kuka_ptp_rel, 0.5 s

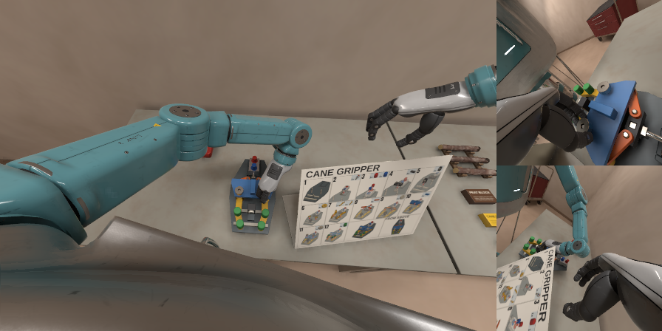R joints 86 57 -74 100 109 -70 -39, 464 -210 1112, 0 0 -100, 19 98 0, 44, tips 15 17 124, 24 76 125, 7 76 125. L joints 70 0 -96 57 99 -99 -135, 370 31 868, 0 0 -100, 97 -24 0, 22, tips 16 -27 124, 24 -64 126, 6 -64 125. Torso joints 382. Base. Head 16 57. Camera 111 18 1425, 52 15 -84, 27 -96 0

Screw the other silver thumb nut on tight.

R: PTP_REL {A1 -0.06, A2 0.04, A3 -0.01, A4 0.02, A5 -0.01, A6 0.04, A7 -0.04}
R: GRIP(43.6)
L: PTP_REL {A1 0.28, A2 -0.19, A3 -0.77, A4 0.31, A5 -0.19, A6 -0.02, A7 -1.24}
L: GRIP(7.3)
L: SET_thumb({thumb_x -0.8, thumb_y 3.3, thumb_z 1.2})
L: SET_index({index_x 0.4, index_y -2.4, index_z 0.8})
L: SET_middle({middle_x -0.6, middle_y -1.7, middle_z 1.5})
